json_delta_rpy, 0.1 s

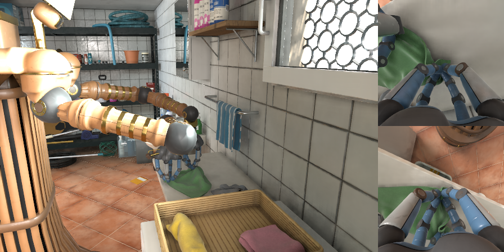R 529 -23 22, 0 0 -100, 39 92 1, 8, tips 0 -13 179, 14 0 179, 0 15 179, -15 1 179. L 670 44 43, 0 0 -100, -34 94 0, 8, tips 0 14 180, 5 2 175, 2 -14 179, -14 0 179. Base. Camera 252 -1242 611, 29 92 -25, 95 -30 -1

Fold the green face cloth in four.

{"right": {"grip": 0.00}, "left": {"grip": 0.00}}
